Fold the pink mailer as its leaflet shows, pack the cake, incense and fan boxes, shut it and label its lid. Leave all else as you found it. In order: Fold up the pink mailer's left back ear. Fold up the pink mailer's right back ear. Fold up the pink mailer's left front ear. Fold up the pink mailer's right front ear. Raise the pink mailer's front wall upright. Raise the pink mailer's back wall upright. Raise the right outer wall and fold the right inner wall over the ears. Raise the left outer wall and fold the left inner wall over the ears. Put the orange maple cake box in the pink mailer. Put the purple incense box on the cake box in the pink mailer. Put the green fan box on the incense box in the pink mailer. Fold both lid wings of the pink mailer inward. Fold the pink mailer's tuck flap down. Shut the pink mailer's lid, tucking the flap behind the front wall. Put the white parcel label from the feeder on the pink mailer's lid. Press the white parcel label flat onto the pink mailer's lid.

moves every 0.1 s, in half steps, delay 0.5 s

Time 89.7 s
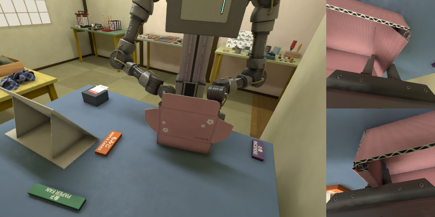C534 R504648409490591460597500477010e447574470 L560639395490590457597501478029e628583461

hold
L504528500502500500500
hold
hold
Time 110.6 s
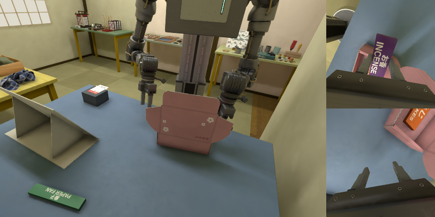C534 R483622433494596473551480417067e457577519 L568622401494600501495500400046e616584461

L432500515
L436500515
L458500509
R500500500
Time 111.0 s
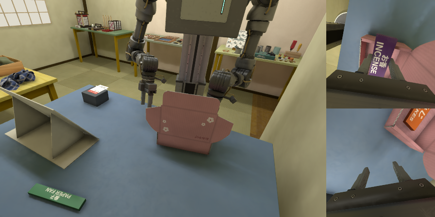C534 R483622433494596473551480417067e457577519 L555623404494600502478500402046e609584459

hold
hold
hold
L500500502
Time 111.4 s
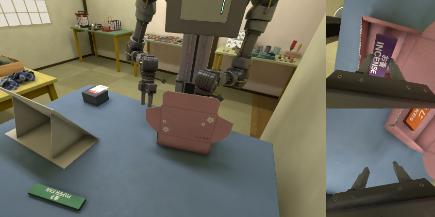C534 R483622433494596473551480417067e457577519 L542623407494600502478500402046e602583456

hold
L498500502
L500500502
hold
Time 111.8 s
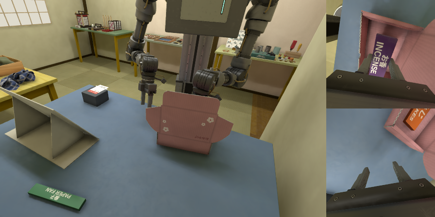C534 R483622433494596473551480417067e457577519 L541623407494600502478500402046e600582456

hold
L500520492
L500540482
L500554484
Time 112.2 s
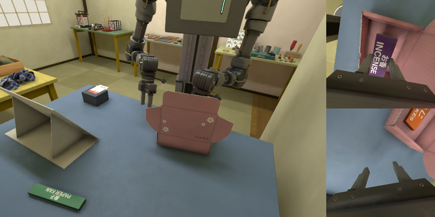C534 R483622433494596473551480417067e457577519 L541623407494600502478500402046e600582456

L500554492498500502500
L500558498
L500556500
L500540500
L500524500
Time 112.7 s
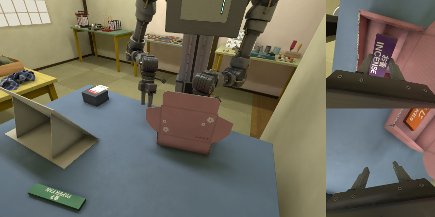C534 R483622433494596473551480417067e457577519 L541627406494600502478501402046e599582457

L500512498
L500510500
L500508500
L500506502
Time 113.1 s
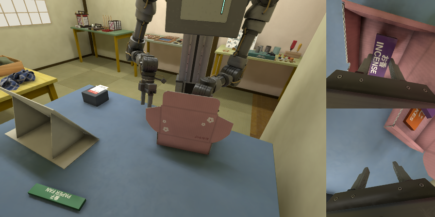C534 R483622433494596473551480417067e457577519 L541638405493600502478500402046e596582461

L500506500
hold
L500504500
hold
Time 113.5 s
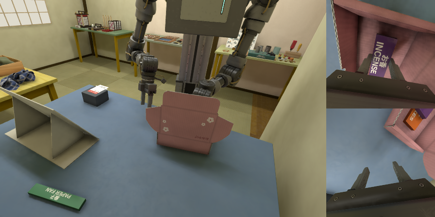C534 R483622433494596473551480417067e457577519 L541642404493600501478500402046e595582462

hold
L500500500
hold
hold
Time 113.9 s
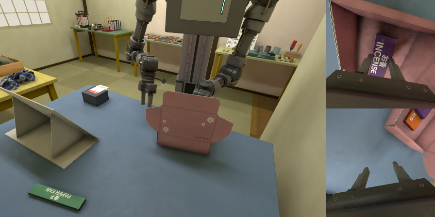C534 R483622433494596473551480417067e457577519 L541643404493600501478500402046e595582462

hold
L500500500500500500515
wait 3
L500490500
L498462500
L498438500
L498424504
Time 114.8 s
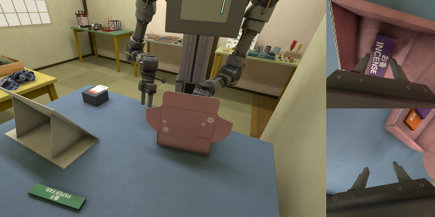C534 R483622433494596473551480417067e457577519 L541643404493600501478500402061e595582461

L502426514
L507430530
L509446538
L507472526
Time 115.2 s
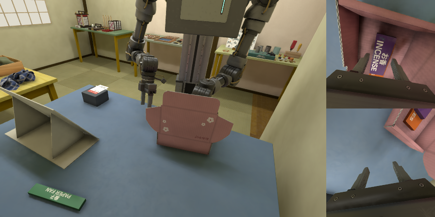C534 R483622433494596473551480417067e457577519 L540638405493600501478500402061e596582461

L502492510
hold
hold
hold
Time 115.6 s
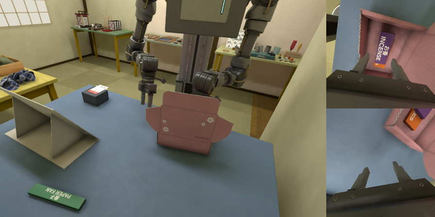C534 R483622433494596473551480417067e457577519 L541624408493600501478499402061e600583458

hold
L502500500
L502500498
hold
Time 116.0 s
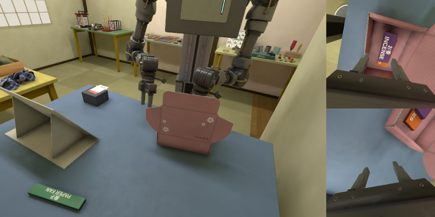C534 R483622433494596473551480417067e457577519 L542622410493600501478500402061e603583458

hold
hold
R472486489496516500500 L516498494498484504504
R444474477492530500500 L530496487496468508507
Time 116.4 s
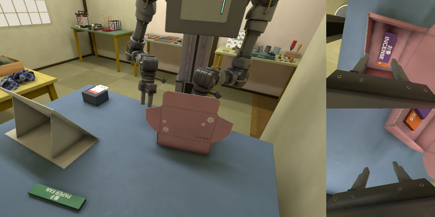C534 R483622433494596473551480417067e457577519 L542622410493600501478500402061e603583458

R425466469490540502500 L542498483494460510500
R427468471490540502500 L542498483494460510505
R423468469490540502500 L540498483494460510500
R423468469490540502500 L540496483494458510504
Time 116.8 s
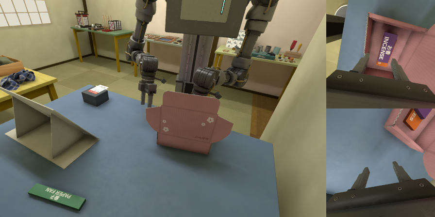C534 R483622433494596473551480416067e457577519 L542622410493600501478500402061e603583458

R425466469490540502500 L540496483494458510500
R425466469490540502500 L542498483494460510504e532500513
R425466471490540502500 L542498483494460510500e530500513
R423466471490542502500 L542498483494460508504e528500517
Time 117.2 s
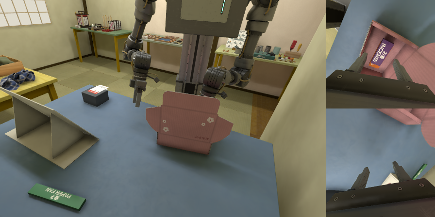C534 R469616428485594470528475407067e453576517 L550621407487599495505496400073e608584462

R425466471490540502500 L542496481494458508500e522500522
R425466471490540502500 L542496483494458510500e518500524
R425468473490540502500 L542496483494460510500
R425468473492538502500 L542498483494460510500
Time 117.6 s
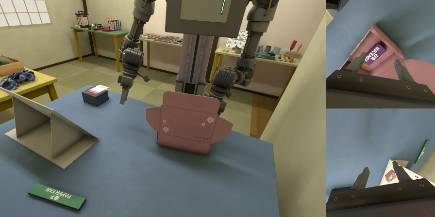C534 R454609422476592469502468405067e448575512 L557621404482597487533494406081e614584466

R427466471492532502500 L544498481494460510500
R427466471494524502500 L544498483494458510500
R429468473496514502500 L544496483494460510500
R433470473 L544496483494460510500
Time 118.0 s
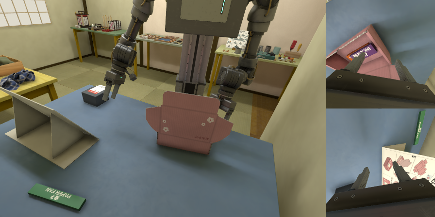C534 R439602416466590471477462410067e442573505 L566620400480596478559493419085e619584470

R458480483 L544496483494460510500
R482492492 L542498483494460508500
L528498489496474504500
L512500496
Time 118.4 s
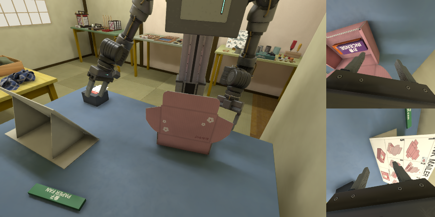C534 R425596411460588474459458419067e438572498 L574619397481593469579496439085e619584476

hold
R500500500
hold
hold
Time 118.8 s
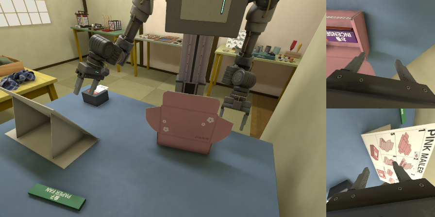C534 R417593408459588474459457419067e440573493 L582619393484591461593500462085e617584481

B500500501
B504500509
B511500523
R502500496 L502500498 B520501541
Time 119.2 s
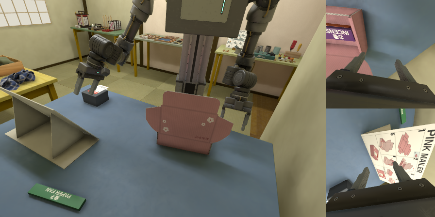C534 R417593408459588474459457419067e439573493 L583619393485591461593499464085e618584480

R502502490502500500500 B527501555
R504502490 L504504494 B533502565
B535502570
R504498500 L502500502500498502500 B536502574
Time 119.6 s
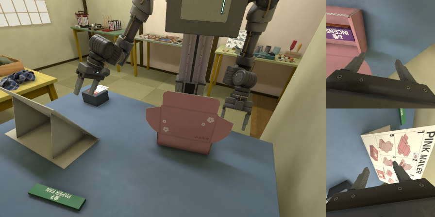C534 R419593405460587473460457419067e439573492 L584618393486591460594499465085e619584480

B534502569
B531502563
B525501551
R498500504 B518501536
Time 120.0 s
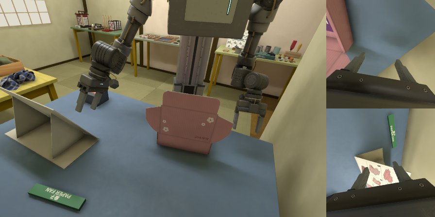C534 R435593373464588468474458413067e441573465 L600619388493591459598499481085e620584480

R496498506 B510500520
L496498504
R494498508 L496498504500502498500
hold
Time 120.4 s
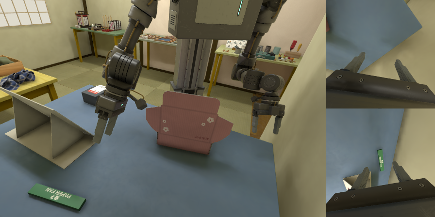C534 R461593339471588462491458410067e449573429 L620619386500591458600500500085e619584480

R500500500
hold
hold
hold
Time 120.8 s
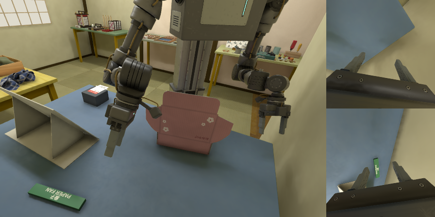C534 R469593331473588460496458410067e453573417 L625619386502591458600500506085e620584480

hold
R472520485506502496500
R445542467514506494500
R429558457518508492500
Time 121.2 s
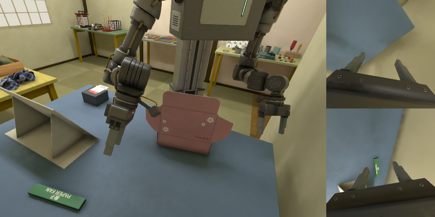C534 R468593331473588460495458410067e453573418 L625619386502591458600499505085e622584480

R427558457518508492500
R425556463516506490500
R421554470516508490500
R420552480516508492500
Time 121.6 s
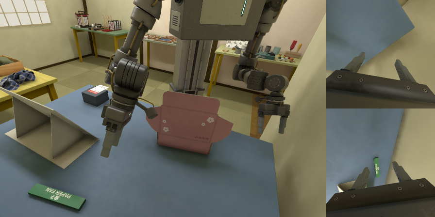C534 R465595330474589463494460409067e455574418 L625618386503591458600499505085e622584479

R416550488518508492500
R412544502518506492500
R410540516518506492500
R413538528516506492500
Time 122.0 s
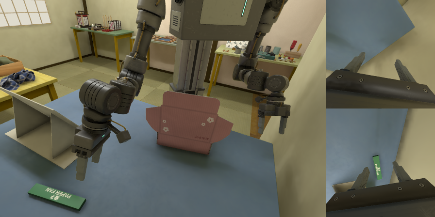C534 R450606322479594475487472405067e469577410 L625619386503591458600499505085e622584479

R415542532516508492500
R430556525516508492500
R444568515516506494500
R472550507510504496500
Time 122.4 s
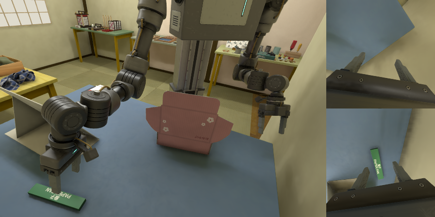C534 R434616321484598488481485403067e471573399 L625619386502591458600499505085e622584479

hold
R500500500
hold
hold
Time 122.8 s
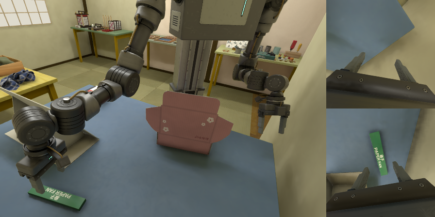C534 R419626326490600499476497403067e465568392 L625619386502591458600499505085e622584479

R500528500
R502558498
R504576498
R502568498500500500497
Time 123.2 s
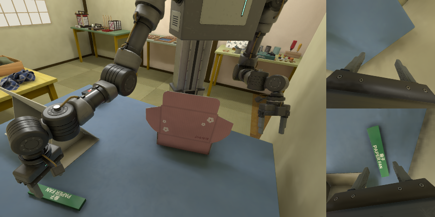C534 R416631326491600502475500403067e463565388 L625619386503591458600499505085e622584479

R502548500
R502528500
R500516500498500500497
R500512500
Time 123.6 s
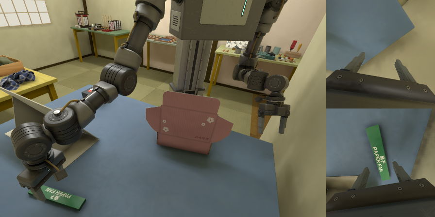C534 R416638326491600503475500403067e463564387 L625619386503591458600499505085e622584479

R500508500500500500497
hold
hold
R500500500500500500497
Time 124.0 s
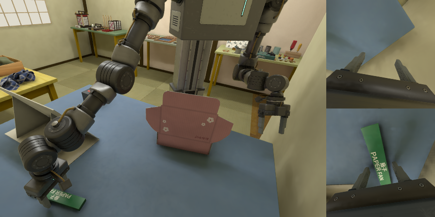C534 R417647326491600503475500403061e462560382 L625619386503591458600499505085e622584479

hold
R500500500500500500497
hold
R500500500500500500497
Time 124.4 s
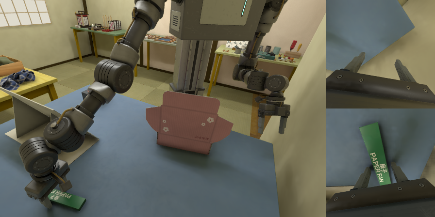C534 R416648326491600502475500403058e461558381 L625619386502591458600499505085e622584479

hold
R500498500500500500497
hold
R502500500500500500497
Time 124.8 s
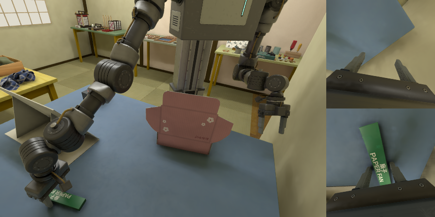C534 R416648326492600502475500403052e461558381 L625619386503591458600499505085e622584479

hold
R502500500500500500497
hold
R500500500500500500497
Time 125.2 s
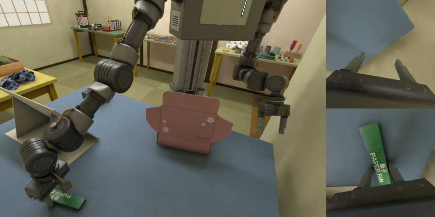C534 R416648326492600502475500403046e461558381 L625619386503591458600499505085e622584479

hold
R498500500500500500497
hold
R500496500
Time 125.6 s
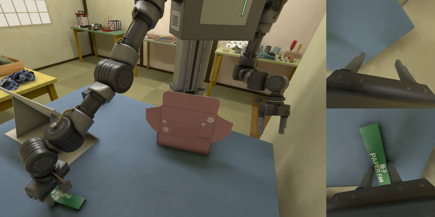C534 R417648326492600502475500403040e461558381 L625619386503591458600499505085e622584479

R502484500
R500466500
R498432502
R498400500
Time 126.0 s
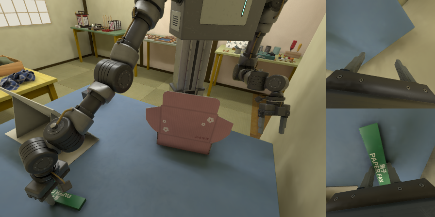C534 R416648326492600503475500403035e461558381 L625619386502591458600499505085e622584479

R502382502
R502386502
R500424500
R500468500500500500500
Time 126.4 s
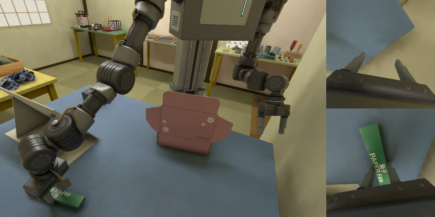C534 R416644326492600503475500403035e462560383 L625619386503591458600499505085e622584479

R500496500
hold
hold
R534500521500514500500
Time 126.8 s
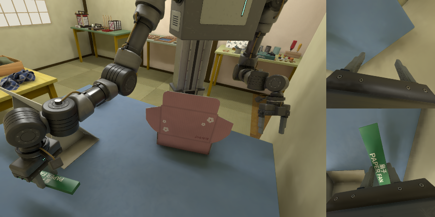C534 R417622326491600502475500403035e463565389 L625619386502591458600499505085e622584479

R569500545498526500500
R593502560498534500500
R591498560498534500500
R589500564498536498500e520538582
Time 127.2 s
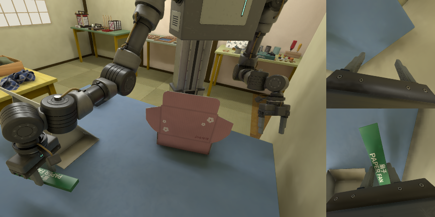C534 R417621326491600502475500403035e462565390 L625619386503591458600499505085e622584479

R581500568498536498500e514534584
R572502579498536498500
R560500587498534498500
R548500597498534498500
